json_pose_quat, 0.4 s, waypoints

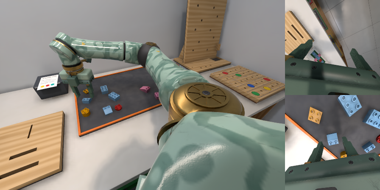R 579 -404 48, 1 -1 -100, -97 -25 0, 55. L 511 110 236, 1 0 -100, 0 100 0, 110. Base. Head -73 39. Camera 207 -82 389, 23 -74 -64, -96 -29 0
{"right": {"position": [0.579, -0.404, 0.048], "rotation": [0.001, 0.790, -0.613, 0.005], "gripper": 0.055}, "left": {"position": [0.511, 0.110, 0.236], "rotation": [0.003, -0.001, 1.000, -0.002], "gripper": 0.110}, "base": [0.000, 0.000, 0.000], "head": [-1.273, 0.688]}

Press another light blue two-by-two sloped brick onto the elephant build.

{"right": {"position": [0.578, -0.405, 0.023], "rotation": [0.001, 0.787, -0.616, 0.005]}}
